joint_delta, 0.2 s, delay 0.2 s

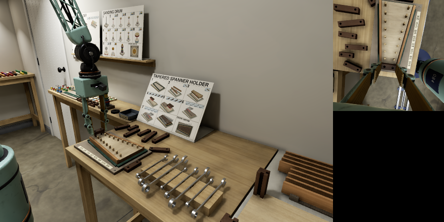R joints 13 18 143 0 18 -103, 461 -96 76, 0 0 -100, -100 0 0, 54. Torso joints 86. Base. Camera 12 -930 481, 70 62 -34, 66 -75 -1

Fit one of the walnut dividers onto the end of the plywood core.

R500514506500479499490 B500500500
